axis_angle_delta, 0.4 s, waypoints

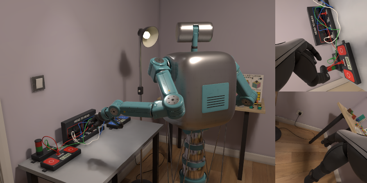R 367 -360 -12, 0 0 -100, 100 0 0, 96, tips 15 -12 123, 21 106 124, 4 106 125. L 74 639 190, 7 77 -64, -100 9 0, 9, tips 17 -30 106, 18 -65 108, 6 -44 74. Base. Camera -1035 806 657, 90 -37 -23, -38 -92 -1

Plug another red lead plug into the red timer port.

right position: 0.0 0.0 -0.1; rotation: -0.23 0.96 -0.16 0.1; thumb: 0.0 0.0 0.0
left position: -0.5 -0.4 0.4; rotation: -0.60 -0.80 0.00 0.2; gripper: 0.9; thumb: 0.0 0.1 0.0; index: 0.0 0.0 0.1; middle: 0.0 0.0 0.0
base: 0.0 0.1 0.0
